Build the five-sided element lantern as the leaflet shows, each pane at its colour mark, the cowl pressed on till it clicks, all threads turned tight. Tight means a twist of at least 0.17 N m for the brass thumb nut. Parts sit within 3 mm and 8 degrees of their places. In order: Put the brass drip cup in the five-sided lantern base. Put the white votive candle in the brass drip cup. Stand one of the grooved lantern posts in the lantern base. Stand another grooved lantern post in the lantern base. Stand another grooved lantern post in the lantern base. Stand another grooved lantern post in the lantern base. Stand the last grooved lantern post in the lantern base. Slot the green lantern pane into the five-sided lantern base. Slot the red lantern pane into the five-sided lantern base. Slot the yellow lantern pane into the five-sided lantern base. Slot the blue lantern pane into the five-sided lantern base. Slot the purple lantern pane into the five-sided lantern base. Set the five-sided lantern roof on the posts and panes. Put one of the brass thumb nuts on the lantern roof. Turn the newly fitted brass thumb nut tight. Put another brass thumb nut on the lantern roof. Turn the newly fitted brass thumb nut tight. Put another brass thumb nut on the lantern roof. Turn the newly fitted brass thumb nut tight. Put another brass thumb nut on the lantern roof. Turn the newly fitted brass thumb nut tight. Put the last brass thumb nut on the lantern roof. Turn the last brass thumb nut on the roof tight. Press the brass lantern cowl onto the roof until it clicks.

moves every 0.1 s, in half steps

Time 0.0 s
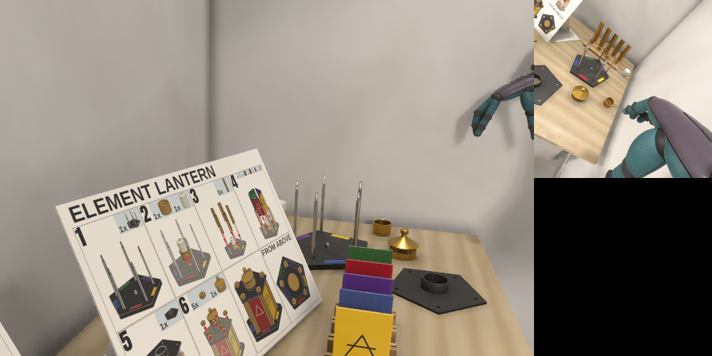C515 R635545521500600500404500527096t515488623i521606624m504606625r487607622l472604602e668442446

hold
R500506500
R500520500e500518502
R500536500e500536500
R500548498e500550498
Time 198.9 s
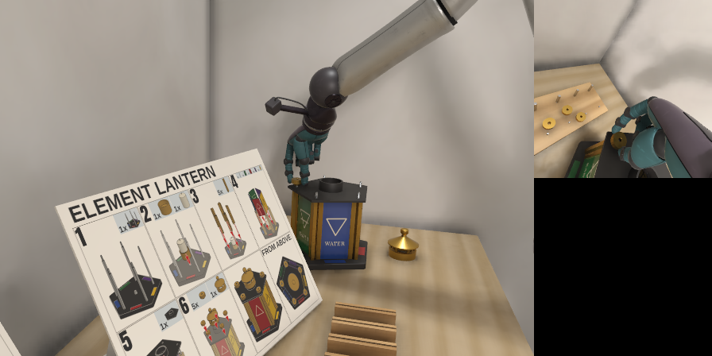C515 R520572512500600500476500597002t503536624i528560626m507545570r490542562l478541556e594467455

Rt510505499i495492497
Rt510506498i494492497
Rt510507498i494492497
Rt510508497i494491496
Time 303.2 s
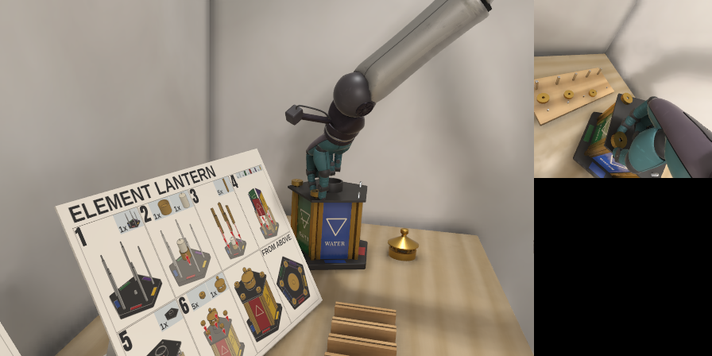C515 R528573491500600500476500597009t512530625i517564625m506545570r490542561l478540555e599461444

Rt502499500i498502500
Rt501496500i500504500
Rt499496500i501504500
Rt494499500i506501500
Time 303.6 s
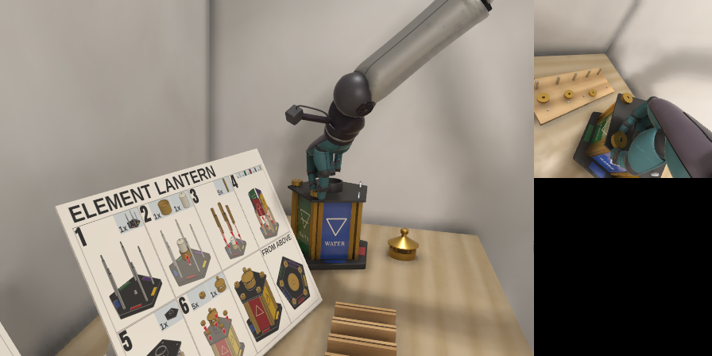C515 R528573491500600500476500597014t514527625i516567625m506545570r490542561l478540555e599461444

Rt488503500i511498500
Rt487507500i513494500
Rt491508499i508493499
Rt499508499i502492499
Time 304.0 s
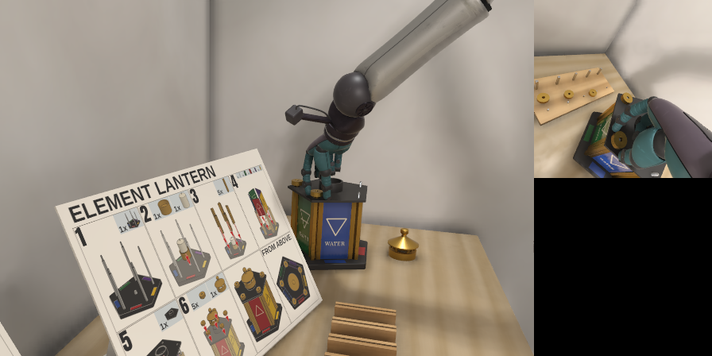C515 R528573491500600500476500597008t501531625i529564625m506545570r490542561l478540555e599461444

Rt505509499i496491498
Rt509511499i494490498
Rt509506500i495492498
hold
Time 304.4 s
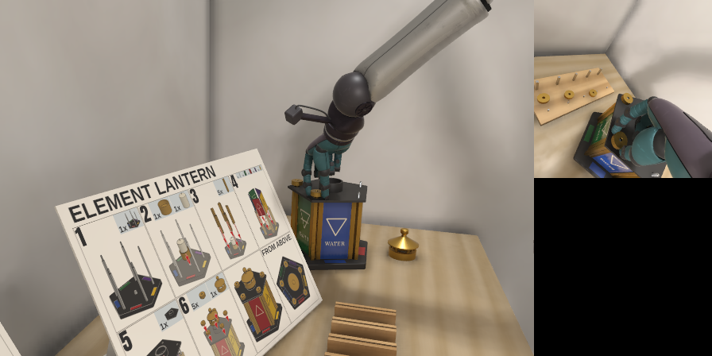C515 R528573491500600500476500597001t502536624i528560626m506545570r490542561l478540555e599461444

Rt509505499i495493497
Rt509506498i494493497
Rt510506498i494492497
Rt510507498i494492497
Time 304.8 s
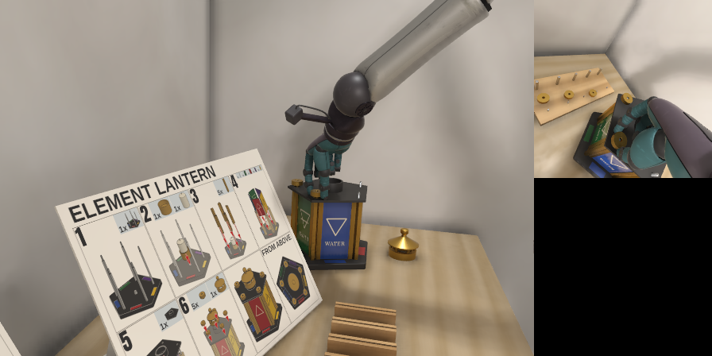C515 R528573491500600500476500597005t505534625i524563626m506545570r490542561l478540555e599461444

Rt510508497i495491496
Rt509509497i495491497
hold
Rt502500500i497500500
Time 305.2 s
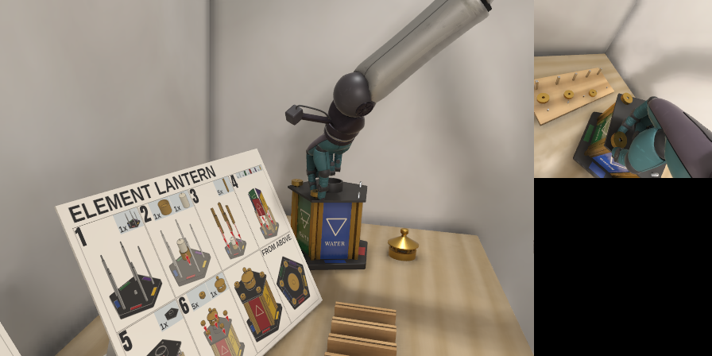C515 R528573491500600500476500597009t513530625i516565625m506545570r490542561l478540555e599461444

Rt501497500i499503500
Rt500496500i500504500
Rt496498499i504502499
Rt490501500i509499500
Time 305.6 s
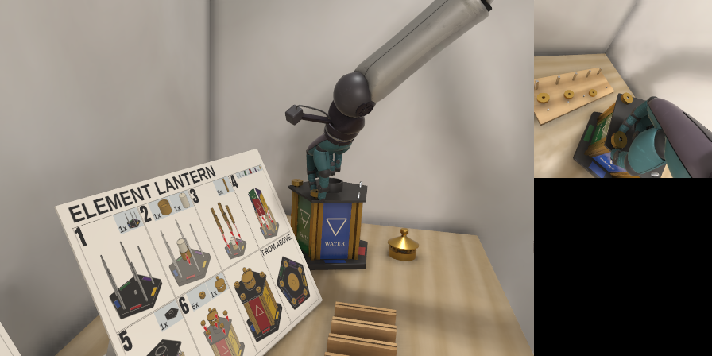C515 R528573491500600500476500597014t513527624i516568625m506545570r490542561l478540555e599461444

Rt487505500i513495500
Rt488507500i511493500
Rt496508499i505493499
Rt504510499i498492499
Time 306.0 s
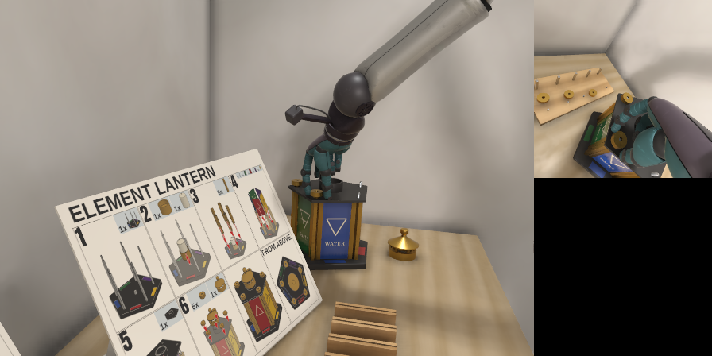C515 R528573491500600500476500597004t499533624i530561625m506545570r490542561l478540555e599461444

Rt508511499i494490498
Rt509507500
Rt508505500i495492498
Rt509505499i495493497
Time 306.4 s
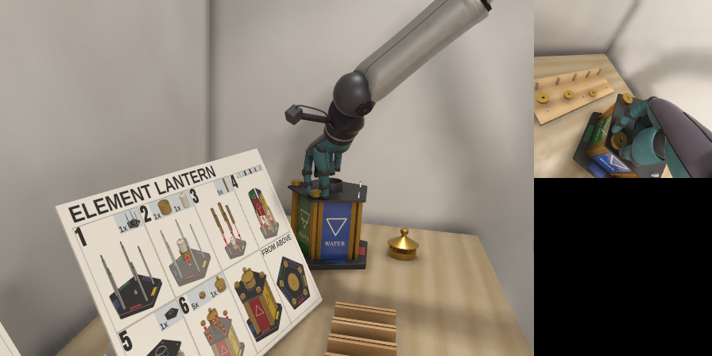C515 R528573491500600500476500597001t502536625i527560626m506545570r490542561l478540555e599461444

Rt510505499i495493497
Rt510506498i494492496
Rt510506498i494492497
Rt511507498i495491497
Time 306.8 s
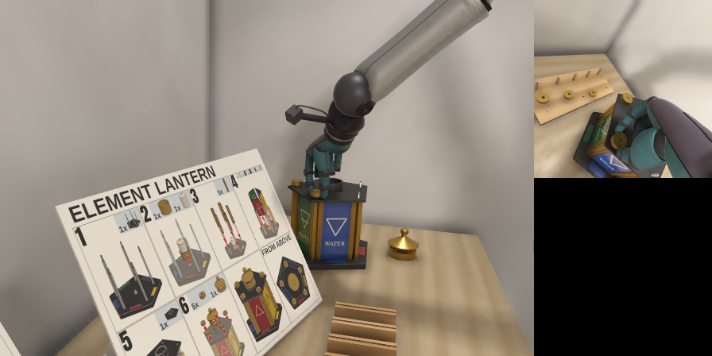C515 R528573491500600500476500597005t505534624i523563626m506545570r490542561l478540555e599461444

Rt511508497i496491497
Ri497490497
Rt505500500i497500500
Rt503497500i499502500
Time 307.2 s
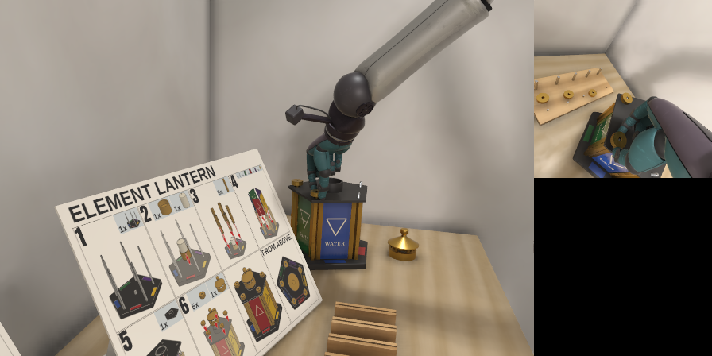C515 R528573491500600500476500597009t513530624i516565626m506545570r490542561l478540555e599461444

Rt502496500i500504500
Rt499497499i502503499
Rt492500500i507500500
Rt487504500i511496500
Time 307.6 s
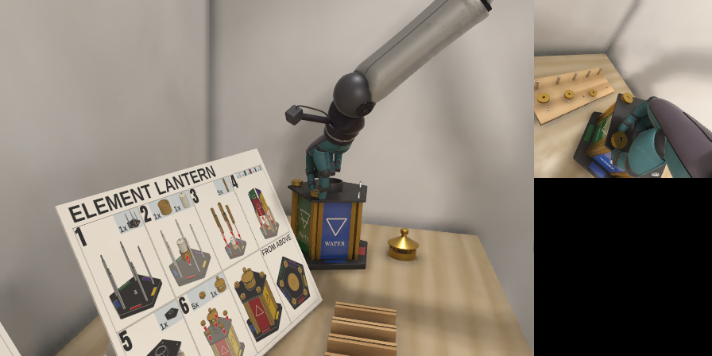C515 R528573491500600500476500597014t511527624i519568625m506545570r490542561l478540555e599461444

Rt487507500i512493500
Rt493508500i507493500
Rt500509500i500493499
Rt506510499i495491498
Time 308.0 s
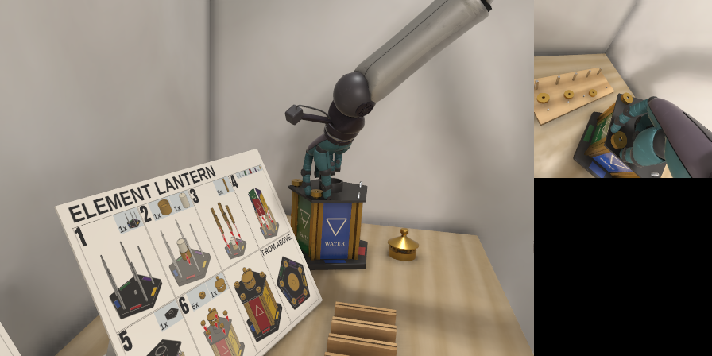C515 R528573491500600500476500597003t499534625i530560625m506545570r490542561l478540555e599461444

Rt509510498i494490497
Rt509505500i495492498
Rt509504500
Rt510505499i496493497
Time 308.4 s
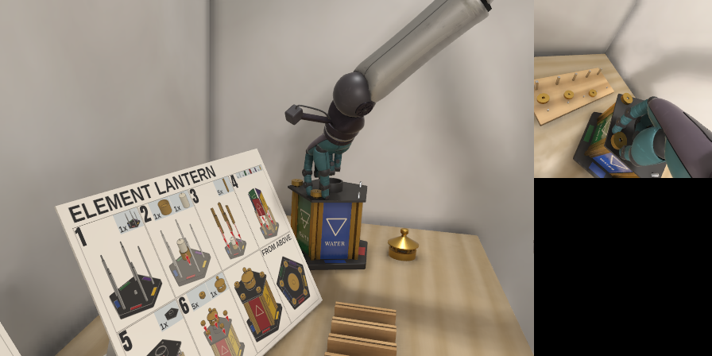C515 R528573491500600500476500597001t502536624i527560626m506545570r490542561l478540555e599461444

Rt510505499i495493497
Rt511506498i494492497
Rt511506498i494492497
Rt511507498i495491497
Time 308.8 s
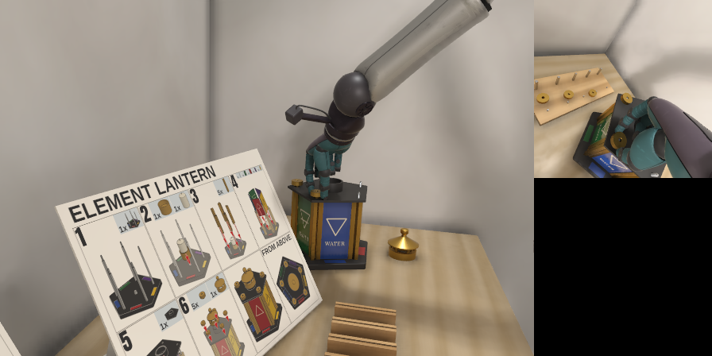C515 R528573491500600500476500597005t506533624i522563626m506545570r490542561l478540555e599461444

Rt510509497i496491497
hold
Rt504499499i498501499
Rt502496500i499504500
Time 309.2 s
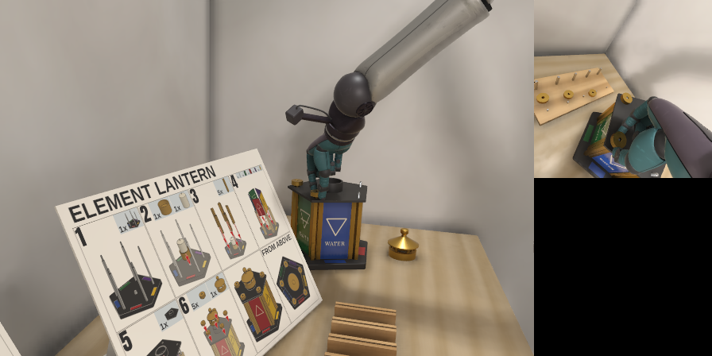C515 R528573491500600500476500597009t512531624i516564626m506545570r490542561l478540555e599461444

Rt501496500i500504500
Rt496498500i505502500
Rt489502500i510498500
Rt487506500i513494500
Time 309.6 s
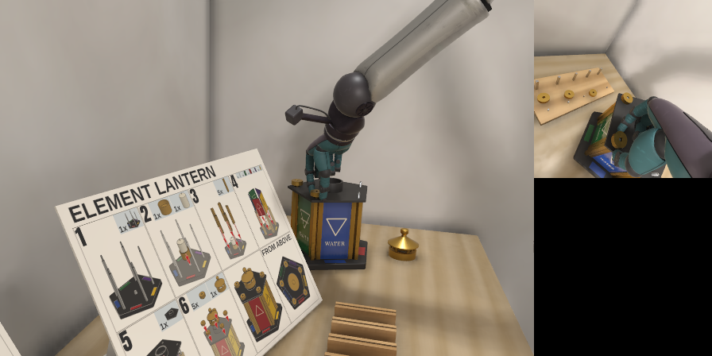C515 R528573491500600500476500597014t509527624i521568625m506545570r490542561l478540555e599461444

Rt490508500i509493500
Rt497508500i503493499
Rt504509499i497491498
Rt508511499i494490498
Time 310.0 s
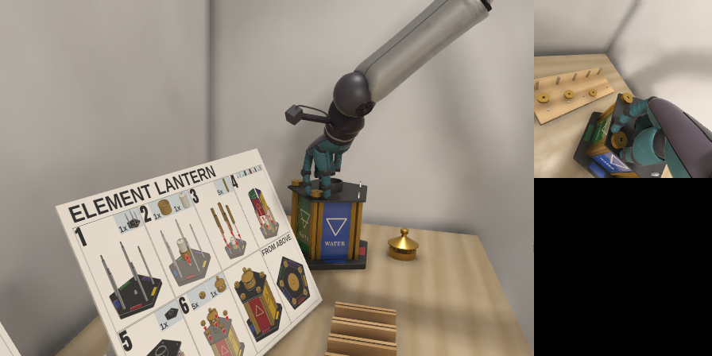C515 R528573491500600500476500597002t500535624i529560625m506545570r490542561l478540555e599461444

Rt510507499i495492498
hold
Rt509505499i496493497
Rt509505499i494493497
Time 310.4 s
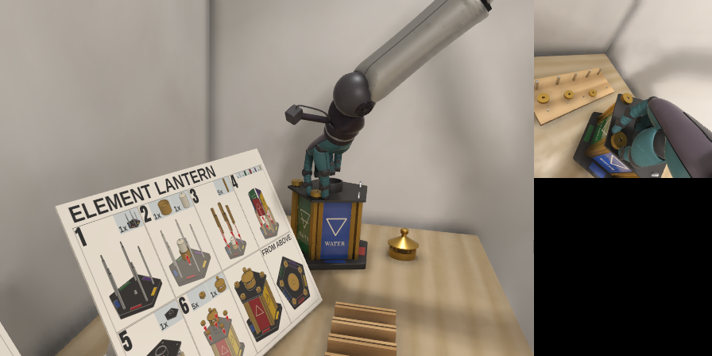C515 R528573491500600500476500597002t503536624i527560626m506545570r490542561l478540555e599461444

Rt510506498i494493497
Rt511507498i494492497
Ri494491497
Rt510509497i495491497
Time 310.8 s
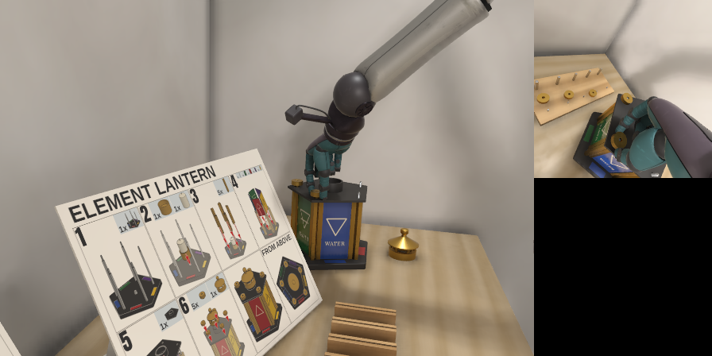C515 R528573491500600500476500597007t508532625i521563626m506545570r490542561l478540555e599461444

hold
Rt504500499i498500499
Rt502497500i499503500
Rt501496500i499504500
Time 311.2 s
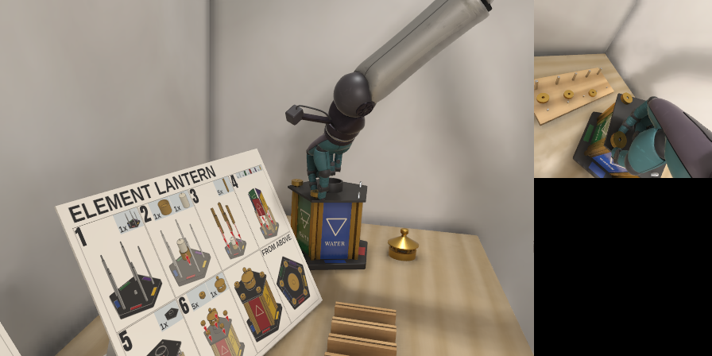C515 R528573491500600500476500597011t513529624i515566625m506545570r490542561l478540555e599461444

Rt498498500i503503500
R502500500t491501500i508500500
Rt487505500i513496500
Rt488507500i512493500
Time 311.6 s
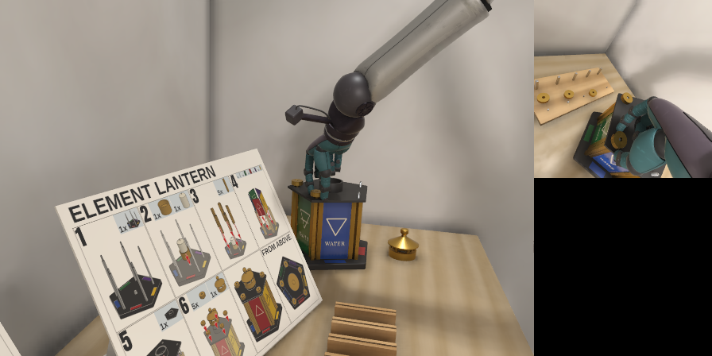C515 R528573491500600500476500597012t505528625i524566625m506545570r490542561l478540555e599461444

Rt494508499i506493499
Rt502509499i499492499
Rt507510499i494490498
Rt509511499i494490498
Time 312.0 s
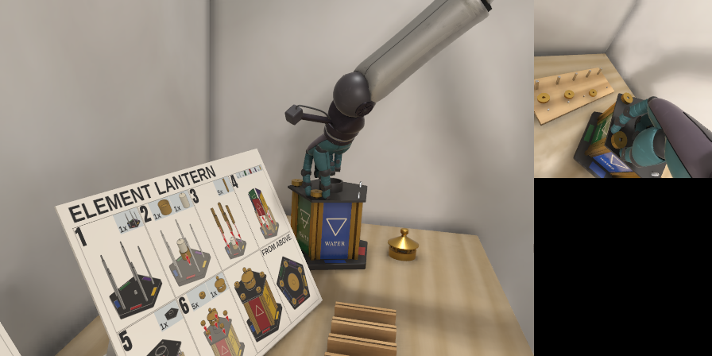C515 R528573491500600500476500597002t501535624i529560625m506545570r490542561l478540555e599461444

Rt508505500i495492498
Rt509505499i496493497
Rt509505499i495493497
Rt509506498i494493496
